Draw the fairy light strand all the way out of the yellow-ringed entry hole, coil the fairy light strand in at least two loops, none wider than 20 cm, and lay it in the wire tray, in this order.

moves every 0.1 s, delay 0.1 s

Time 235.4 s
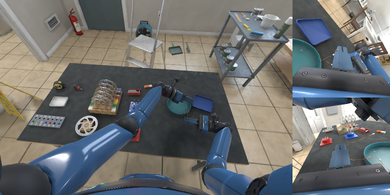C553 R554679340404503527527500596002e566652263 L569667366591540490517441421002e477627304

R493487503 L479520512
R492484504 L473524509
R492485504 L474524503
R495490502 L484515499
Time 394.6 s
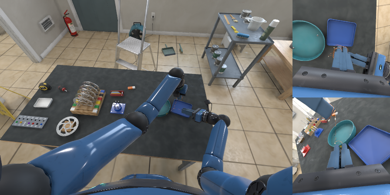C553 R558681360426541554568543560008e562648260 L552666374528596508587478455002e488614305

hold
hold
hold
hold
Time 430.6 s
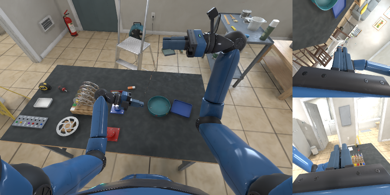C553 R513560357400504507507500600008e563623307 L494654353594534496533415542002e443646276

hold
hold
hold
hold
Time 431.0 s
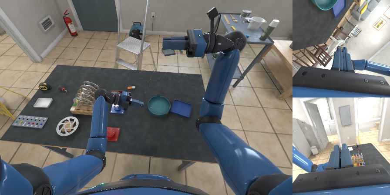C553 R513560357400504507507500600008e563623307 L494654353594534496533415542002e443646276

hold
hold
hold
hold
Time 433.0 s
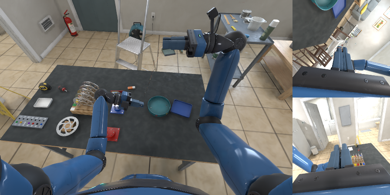C553 R513560357400504507507500600008e563623307 L494654353594534496533415542002e443646276

hold
hold
hold
hold
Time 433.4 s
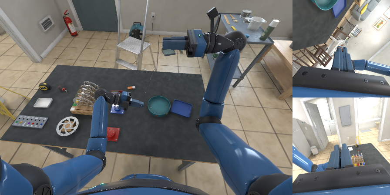C553 R513560357400504507507500600008e563623307 L494654353594534496533415542002e443646276

hold
hold
hold
hold
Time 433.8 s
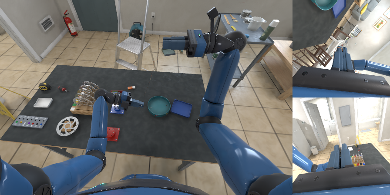C553 R513560357400504507507500600008e563623307 L494654353594534496533415542002e443646276

hold
hold
hold
hold
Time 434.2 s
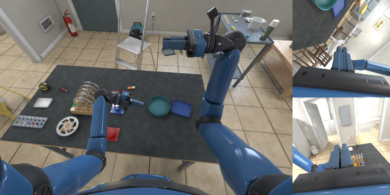C553 R513560357400504507507500600008e563623307 L494654353594534496533415542002e443646276

hold
hold
hold
hold
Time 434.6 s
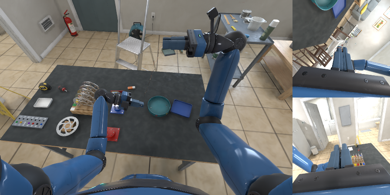C553 R513560357400504507507500600008e563623307 L494654353594534496533415542002e443646276

hold
hold
hold
hold
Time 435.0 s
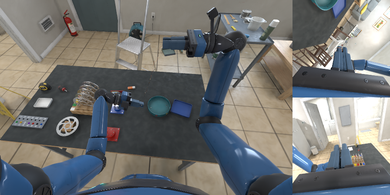C553 R513560357400504507507500600008e563623307 L494654353594534496533415542002e443646276

R500498500
R501496500
R501495500
R501494500
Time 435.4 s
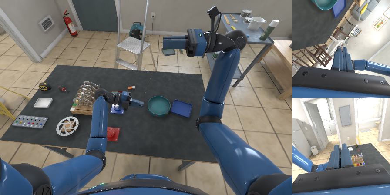C553 R513559357400504507507500600008e564622308 L494654353594534496533415542002e443646276

R501494500
R501495500
R501496500
R501496500
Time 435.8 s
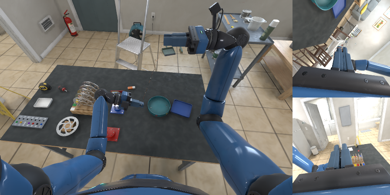C553 R513556357400504507507500600008e564621309 L494654353594534496533415542002e443646276

R501496500
R501496500
R501496500
R501497500
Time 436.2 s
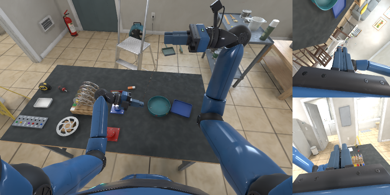C553 R514555357400504507507500600008e564620310 L494654353594534496533415542002e443646276

R501497500
R501497500
R501497500
R500497500
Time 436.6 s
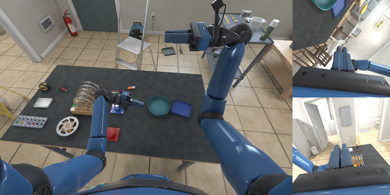C553 R514554357400504507507500600008e565619311 L494654353594534496533415542002e443646276

hold
hold
hold
hold
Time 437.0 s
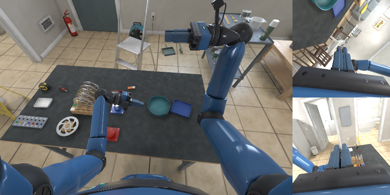C553 R514553357400504507507500600008e565619311 L494654353594534496533415542002e443646276

hold
hold
hold
hold
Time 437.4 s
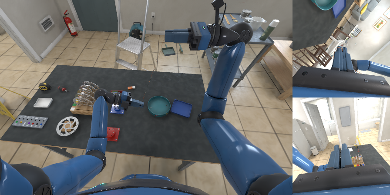C553 R514553357400504507507500600008e565619311 L494654353594534496533415542002e443646276

hold
hold
hold
hold
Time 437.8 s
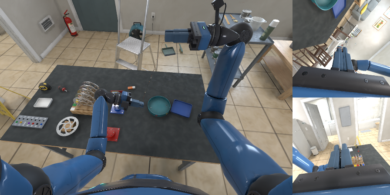C553 R514553357400504507507500600008e565619311 L494654353594534496533415542002e443646276

hold
hold
hold
hold
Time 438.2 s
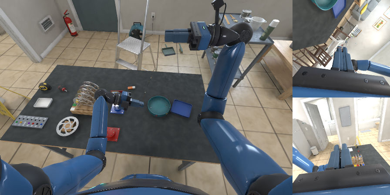C553 R514553357400504507507500600008e565619311 L494654353594534496533415542002e443646276

hold
hold
hold
hold
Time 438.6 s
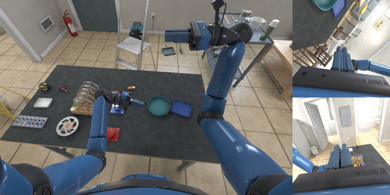C553 R514553357400504507507500600008e565619311 L494654353594534496533415542002e443646276

hold
hold
hold
hold
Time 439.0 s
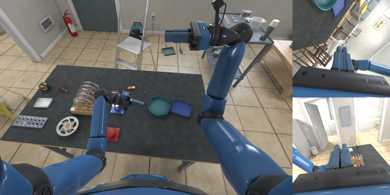C553 R514553357400504507507500600008e565619311 L494654353594534496533415542002e443646276

hold
hold
hold
hold
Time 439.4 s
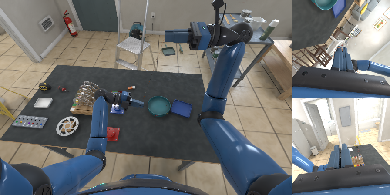C553 R514553357400504507507500600008e565619311 L494654353594534496533415542002e443646276

hold
hold
hold
hold
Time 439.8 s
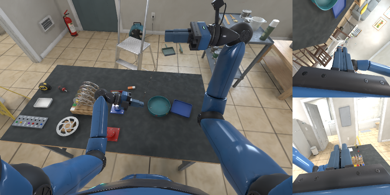C553 R514553357400504507507500600008e565619311 L494654353594534496533415542002e443646276

hold
hold
hold
hold
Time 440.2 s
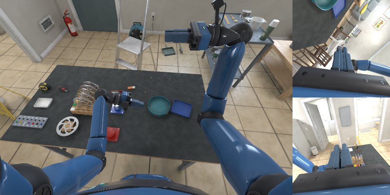C553 R514553357400504507507500600008e565619311 L494654353594534496533415542002e443646276

hold
hold
hold
hold
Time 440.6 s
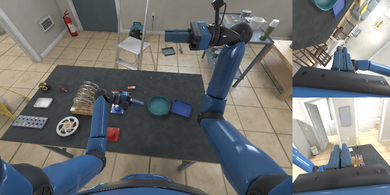C553 R514553357400504507507500600008e565619311 L494654353594534496533415542002e443646276

hold
hold
R498512517 L499499483501500500513
R496524534 L499498466
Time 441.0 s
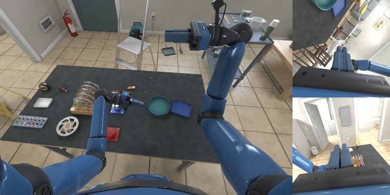C553 R514554358400504507507500600008e565619311 L494654353594534497533415541002e443646276

R495524542 L501493459500500500500
R495520544 L504486458
R494522544 L507480459
R493526542 L508476461
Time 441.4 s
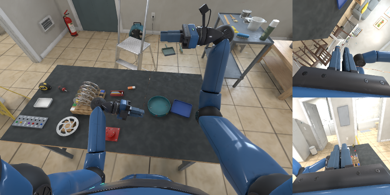C553 R512564377400504506506500600008e562616314 L495650335594535497533415541015e444649261

R491530538 L509472465
R489534535 L511468468
R488538530 L512465472
R487540525 L512463477
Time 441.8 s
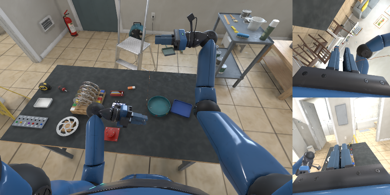C553 R508578393400503506506501600008e560611317 L499637320594535497533415541015e444651250

R485543520 L514460482
R484545515 L515458487
R484547508 L515457493
R485547503 L515457498
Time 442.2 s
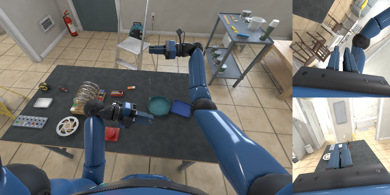C553 R501598401400503507507500600008e556610319 L505619312594535497533415541015e445650252

R484546497 L516457503
R484545491 L516458508
R484545484 L516459514
R484543479 L515460519
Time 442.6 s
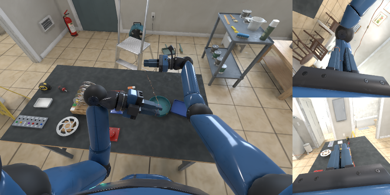C553 R494618398400504507507500600008e553615315 L512600315594535497533415541015e448647270

R486539473 L514463524
R487536468 L513466529
R488532463 L512470533
R489527459 L510474537
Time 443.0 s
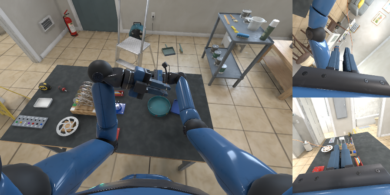C553 R488635386400504507507500600008e550627304 L518585326594535496533415541015e455638292

R491522455 L508479541
R493516452 L507484543
R495510450 L505491545
R497504450 L503496546
